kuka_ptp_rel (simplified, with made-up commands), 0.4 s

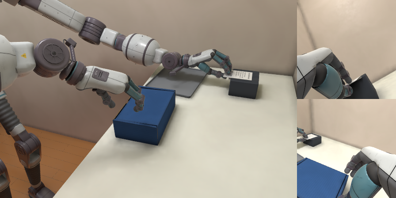R joints 104 29 -100 96 49 -37 75, 773 116 961, -2 39 -92, 94 33 12, 64, tips 22 16 154, 30 100 155, 6 100 155. L joints 50 43 -26 57 67 17 -16, 932 622 880, 84 15 -52, -51 -11 -85, 5, tips 21 -43 154, 30 -68 155, 6 -69 154. Torso joints 496. Base. Camera 1195 -364 1370, -48 70 -53, 84 54 -5

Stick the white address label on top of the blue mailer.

R: PTP_REL {A1 0.00, A2 -0.08, A3 -0.03, A4 -0.16, A5 0.10, A6 0.05, A7 -0.09}
R: GRIP(63.9)
L: PTP_REL {A1 0.17, A2 -0.01, A3 -0.24, A4 -0.25, A5 -0.13, A6 0.09, A7 0.26}
L: GRIP(0.0)
L: SET_thumb({thumb_x 1.0, thumb_y -6.7, thumb_z -2.1})
L: SET_index({index_x 0.1, index_y 2.2, index_z -1.5})
L: SET_middle({middle_x -0.1, middle_y 2.5, middle_z 0.3})
